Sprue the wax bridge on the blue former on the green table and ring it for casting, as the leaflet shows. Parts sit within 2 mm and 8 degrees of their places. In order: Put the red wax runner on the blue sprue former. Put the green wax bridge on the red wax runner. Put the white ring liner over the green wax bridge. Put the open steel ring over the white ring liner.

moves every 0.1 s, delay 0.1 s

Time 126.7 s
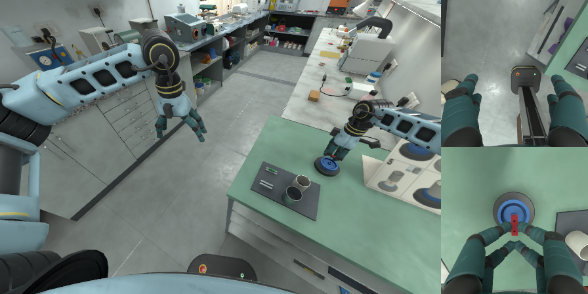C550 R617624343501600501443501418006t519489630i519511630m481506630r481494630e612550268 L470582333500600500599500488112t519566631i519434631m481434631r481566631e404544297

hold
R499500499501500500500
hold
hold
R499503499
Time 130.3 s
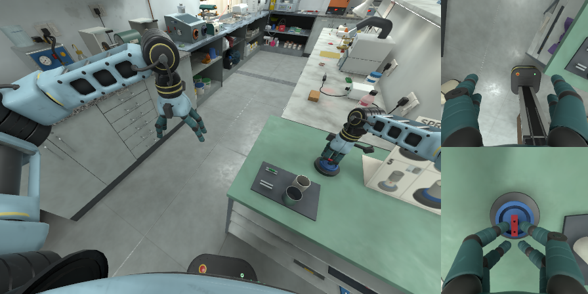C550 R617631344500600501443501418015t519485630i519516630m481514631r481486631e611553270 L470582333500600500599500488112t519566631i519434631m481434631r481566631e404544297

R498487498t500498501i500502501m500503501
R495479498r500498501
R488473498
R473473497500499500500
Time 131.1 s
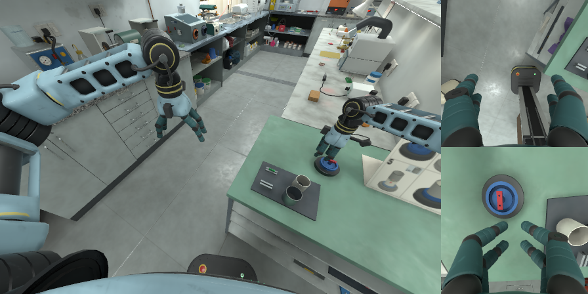C550 R600621342501600501444501417020t519482631i519518631m481518631r481482631e612546268 L470582333500600500599500488112t519566631i519434631m481434631r481566631e404544297

R430503491499497501500e487494514
R429506491499497501500
R430509492500497501500
R430512492500497501500
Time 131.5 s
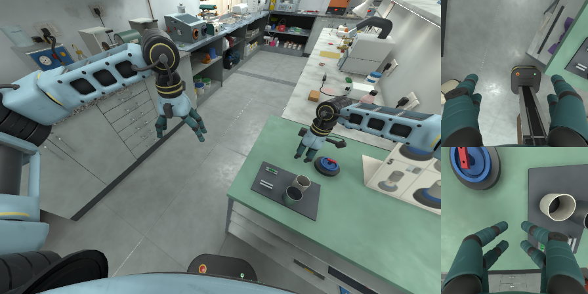C550 R579622340501600500447501415020t519482631i519518631m481518631r481482631e608544273 L470582333500600500599500488112t519566631i519434631m481434631r481566631e404544297

R432514492500497501500
R437516492500497501500
R444517493500497501500
R458517494
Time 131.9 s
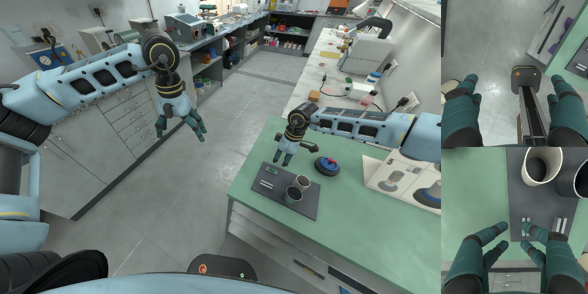C550 R558627338501600500450500414020t519482631i519518631m481518631r481482631e601545280 L470582333500600500599500488112t519566631i519434631m481434631r481566631e404544297

R472515496
R485511497
hold
hold
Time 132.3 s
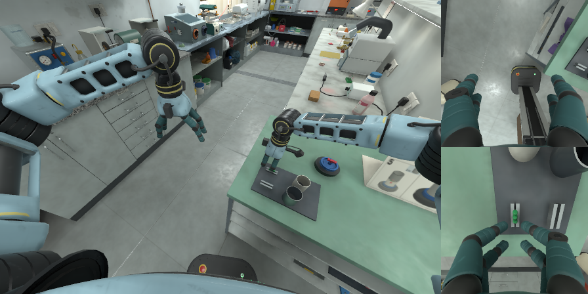C550 R551631338500600500451500413020t519482631i519518631m481518631r481482631e597547283 L470582333500600500599500488112t519566631i519434631m481434631r481566631e404544297

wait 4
R501500499
hold
hold
R502505498
R502510498499500500500
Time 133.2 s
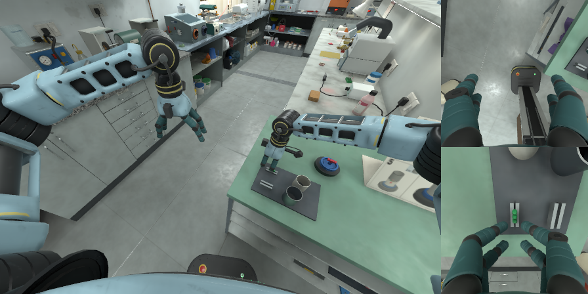C550 R551632338500600500451500413020t519482631i519518631m481518631r481482631e597548283 L470582333500600500599500488112t519566631i519434631m481434631r481566631e404544297

R502515498
R501516499
R500515499
R500512499t500501500i500498499m500497499r500503499
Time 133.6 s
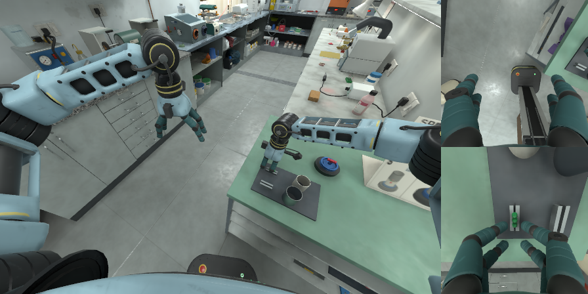C550 R552636337500600499451499413020t519482631i519518631m481518631r481482631e596550283 L470582333500600500599500488112t519566631i519434631m481434631r481566631e404544297

R500508499i500499500m500499500r500502500
Ri500499500
hold
hold
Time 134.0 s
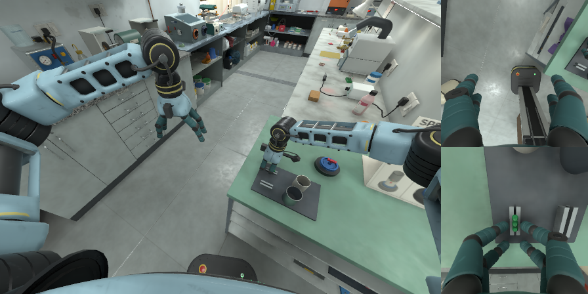C550 R552639338500600499451499413018t519483631i519517631m481517631r481483631e596551284 L470582333500600500599500488112t519566631i519434631m481434631r481566631e404544297

Rt500505500i500495500m500494500r500506500
hold
Rt500505500i500495500m500494500r500506500
Rt500501500i500500499m500494500r500506500
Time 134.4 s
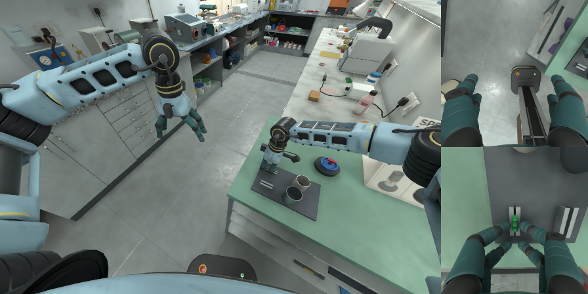C550 R552639338500600499451499413012t519487631i519515632m481513631r481488631e596551284 L470582333500600500599500488112t519566631i519434631m481434631r481566631e404544297

Rm500494500r500506500
Rm500494500r500506500
Rt500503499i500496499m500497498r500503498
R500500498t500505498i500492498m500494497r500506497
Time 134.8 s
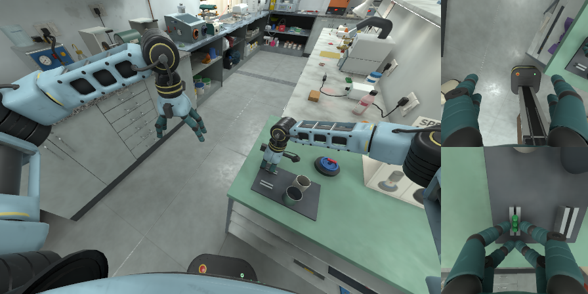C550 R552639338500600499451499413011t519487631i519515631m481507632r481493632e596551284 L470582333500600500599500488112t519566631i519434631m481434631r481566631e404544297

Rt500505498i500492498
Rt500505498
hold
hold
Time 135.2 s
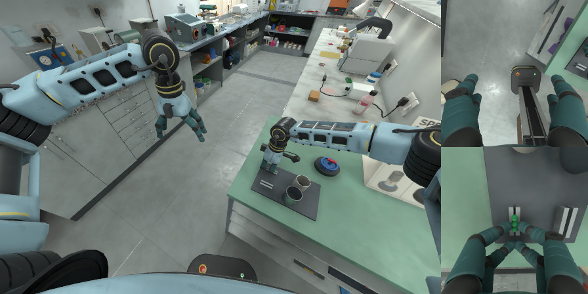C550 R552639338500600500451500413006t519490630i519512630m481507631r481494631e596551284 L470582333500600500599500488112t519566631i519434631m481434631r481566631e404544297

R500495499t500503499
R501489499
R506480500e504487496
R514473501e508484493
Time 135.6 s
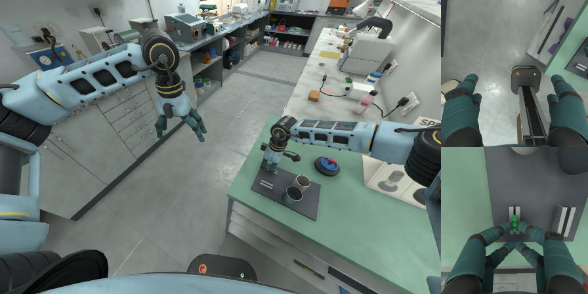C550 R552637337500600499451499413005t519490630i519511630m481507631r481494631e596551283 L470582333500600500599500488112t519566631i519434631m481434631r481566631e404544297

R529470502500501500500e515486488
R542470503500502500500
R554474505
R561478505500503499500
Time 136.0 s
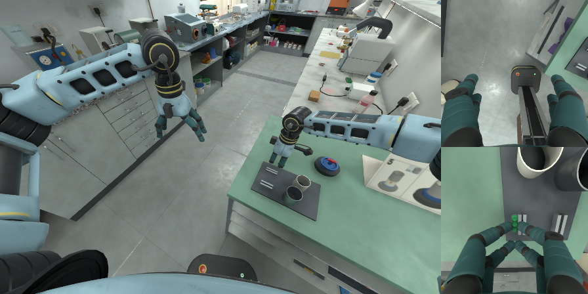C550 R563627339500600500449500414005t519490630i519511630m481507631r481494631e603545278 L470582333500600500599500488112t519566631i519434631m481434631r481566631e404544297

R564482506500503499500
R566485506499503499500
R566488506499503499500
R567490506499503499500
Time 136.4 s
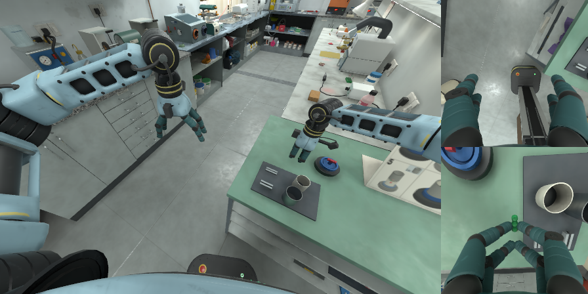C550 R584622341500600499447499415005t519490630i519511630m481507631r481494631e609545272 L470582333500600500599500488112t519566631i519434631m481434631r481566631e404544297

R566493506500503499500
R566496505500503499500
R561499505500503499500
R554503504
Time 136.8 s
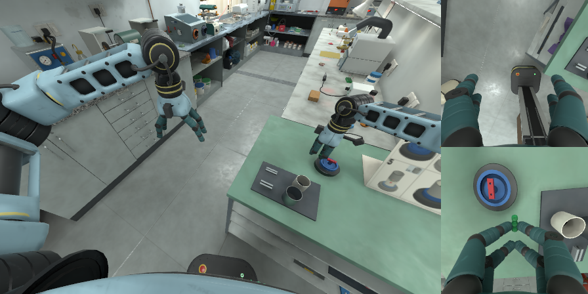C550 R604621343500600499444499417005t519490630i519511630m481507631r481494631e612547269 L470582333500600500599500488112t519566631i519434631m481434631r481566631e404544297

R541506503500502499500
R527509502
R514506501e495501505
R506504500e496499503
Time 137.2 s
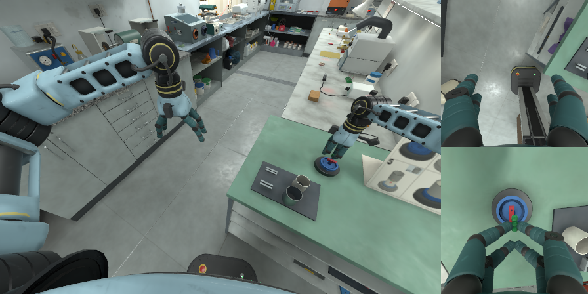C550 R615623344500600498443498418005t519490630i519511630m481507631r481494631e611550270 L470582333500600500599500488112t519566631i519434631m481434631r481566631e404544297

Re497498502
hold
hold
hold
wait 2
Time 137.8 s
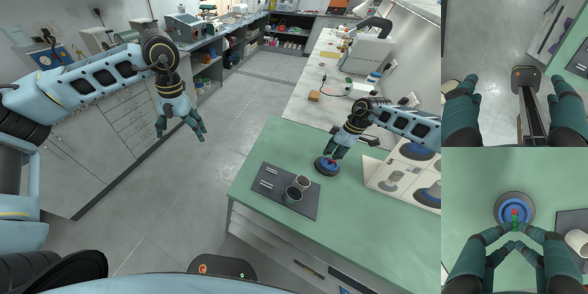C550 R616623344501600499443499418005t519490630i519511630m481507631r481494631e611549270 L470582333500600500599500488112t519566631i519434631m481434631r481566631e404544297

R498498499
hold
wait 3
R499505499
R500509499500500501500
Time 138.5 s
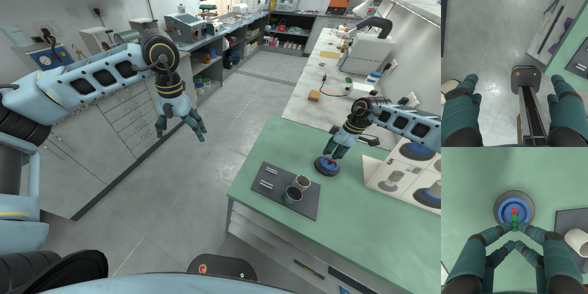C550 R616624344501600498443499418005t519490630i519511630m481507631r481494631e611549271 L470582333500600500599500488112t519566631i519434631m481434631r481566631e404544297

R500511499
R500510499
R499507499
R499505499
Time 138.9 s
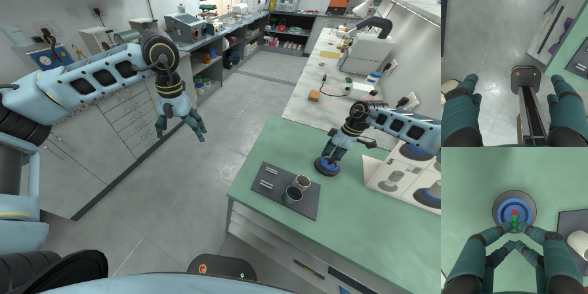C550 R616627344500600498443498418005t519490630i519511630m481507631r481494631e610551271 L470582333500600500599500488112t519566631i519434631m481434631r481566631e404544297

R499504499
R499503499
hold
hold
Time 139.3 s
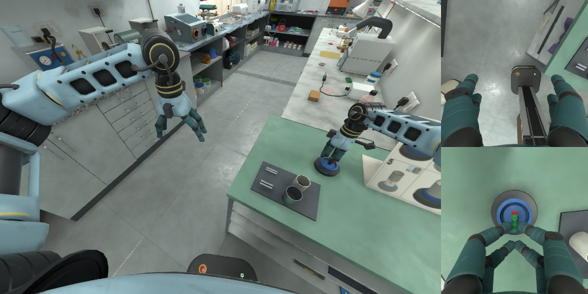C550 R616628345500600498443498418005t519490630i519511630m481507631r481494631e610551272 L470582333500600500599500488112t519566631i519434631m481434631r481566631e404544297

hold
hold
R499501498
R499502498
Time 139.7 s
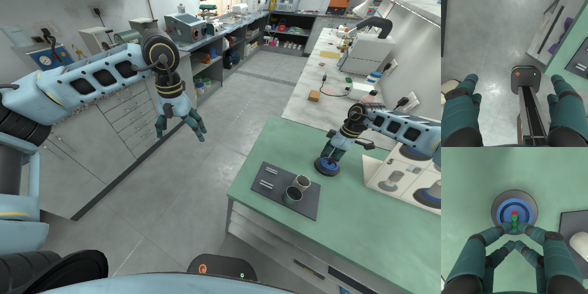C550 R616629345500600498443498418005t519490630i519511630m481507631r481494631e610551272 L470582333500600500599500488112t519566631i519434631m481434631r481566631e404544297

R500503498
Rt500502500m500496498r500504498
Rt500501500i500499500m500499500r500501500
R499500498t500499500i500501500m500501500r500499500
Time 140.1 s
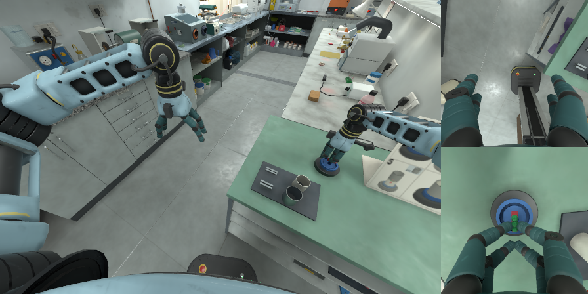C550 R616629344500600498443499418006t519490630i519511630m481507631r481494631e610552272 L470582333500600500599500488112t519566631i519434631m481434631r481566631e404544297

Rt500497500i500504500m500503500r500497500
Rt500495500i500505500m500505500r500495500
hold
Ri500501500m500507500r500492500
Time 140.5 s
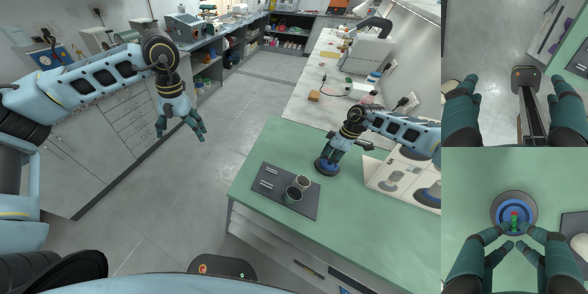C550 R616630344500600498443498418014t519485630i519516630m481511631r481490631e610552271 L470582333500600500599500488112t519566631i519434631m481434631r481566631e404544297

Ri500500501
R499498499t500498501i500501501m500505500r500494500
R499494499
R499488499t500498500i500502500m500502500
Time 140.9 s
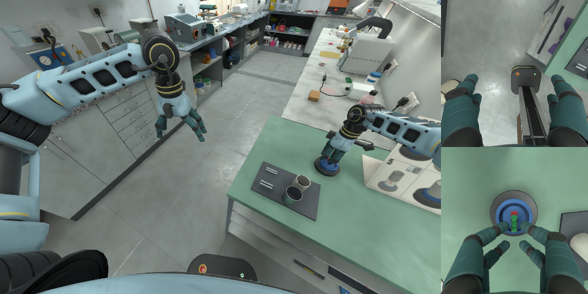C550 R616629344500600498443498418017t519484631i519516631m481516631r481483631e610552271 L470582333500600500599500488112t519566631i519434631m481434631r481566631e404544297

R497481497500499500500t500499500
R495477495500498500500t500495500i500506500m500505500r500495500
R490479491500493500500t500484500i500515500m500516500r500485500
R485483487500489500500
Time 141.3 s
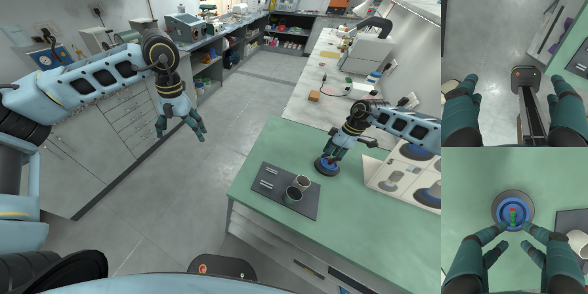C550 R615623343500600499445499417030t519477631i519523631m481522631r481478631e612549269 L470582333500600500599500488112t519566631i519434631m481434631r481566631e404544297

R479487483500484500500t500490500m500511500
R475490480500481500500
R473491478500479500500i500502500
R471493477500478500500
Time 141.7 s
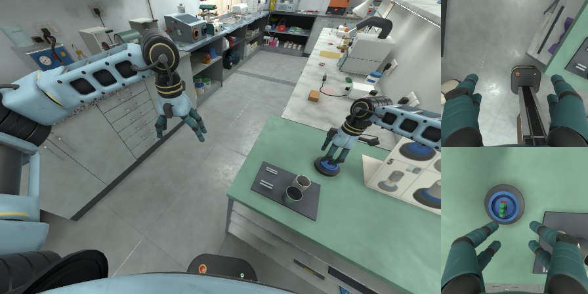C550 R608620338501600499461499408049t519467631i519532631m481533631r481468631e615546264 L470582333500600500599500488112t519566631i519434631m481434631r481566631e404544297

R470495476500477500500
R470497476500477501500
R470498476500477501500
R470499476500477501500
